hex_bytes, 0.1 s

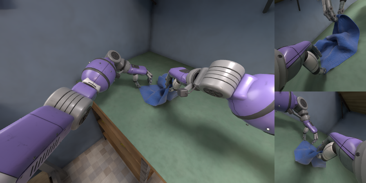R 139 303 359, -8 95 30, -24 -31 92, 0, tips 15 40 124, 20 55 125, 4 55 125, -12 50 122. L 41 386 492, 30 95 6, -93 31 -18, 44, tips 15 -17 125, 21 -76 125, 4 -76 125, -12 -77 121. Base. Head 5 42. Camera 410, 0 67 74, 100 0 0

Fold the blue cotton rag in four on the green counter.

800800800800800800FFF800800800800800800800800800800800800800800800800800800812800800800800800800800800800800800800800800800800800
